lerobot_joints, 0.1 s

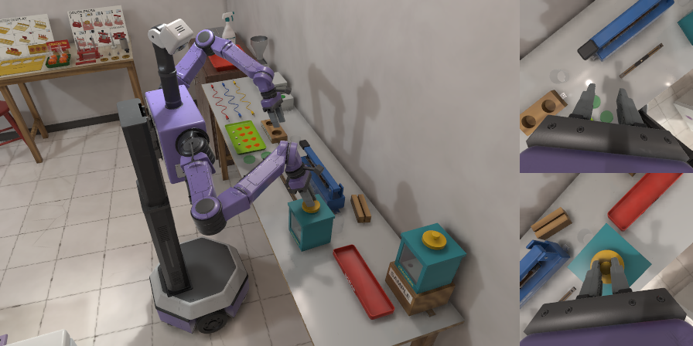R joints 107 105 81 131 -76 -107 -82, 403 -468 184, 32 -27 -91, -63 -78 1, 20. L joints 130 24 62 105 101 64 0, 483 -6 232, 21 -27 -94, -79 -61 0, 40. Torso joints 723. Base. Camera -101 -1341 1113, 27 73 -62, 93 -37 -4
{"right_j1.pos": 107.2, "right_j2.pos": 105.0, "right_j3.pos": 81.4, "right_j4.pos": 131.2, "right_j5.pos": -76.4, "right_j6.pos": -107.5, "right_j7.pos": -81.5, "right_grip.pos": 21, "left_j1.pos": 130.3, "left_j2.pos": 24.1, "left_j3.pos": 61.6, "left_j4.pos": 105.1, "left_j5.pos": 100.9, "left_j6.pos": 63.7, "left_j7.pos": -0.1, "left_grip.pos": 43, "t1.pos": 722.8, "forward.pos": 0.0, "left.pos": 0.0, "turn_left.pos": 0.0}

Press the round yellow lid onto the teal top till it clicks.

{"right_j1.pos": 106.8, "right_j2.pos": 104.9, "right_j3.pos": 80.6, "right_j4.pos": 131.2, "right_j5.pos": -77.4, "right_j6.pos": -106.4, "right_j7.pos": -81.7, "right_grip.pos": 0, "left_j1.pos": 130.3, "left_j2.pos": 24.2, "left_j3.pos": 61.6, "left_j4.pos": 105.1, "left_j5.pos": 100.9, "left_j6.pos": 63.7, "left_j7.pos": -0.2, "left_grip.pos": 43, "t1.pos": 722.8, "forward.pos": 0.0, "left.pos": 0.0, "turn_left.pos": 0.0}
